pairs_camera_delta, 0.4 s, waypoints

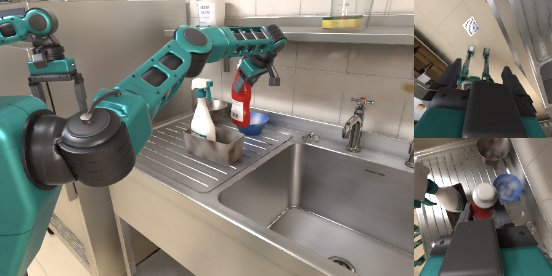R 122 -174 976, -28 46 84, 78 -40 48, 49. L -378 -81 767, 4 91 40, 100 -5 1, 94. Camera 755, -4 -91 -40

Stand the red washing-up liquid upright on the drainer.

R: position x=+14 y=+33 z=+36 rotation rx=+0.1 ry=+13.6 rz=+6.3 grip=-9 | L: position x=+0 y=+0 z=+0
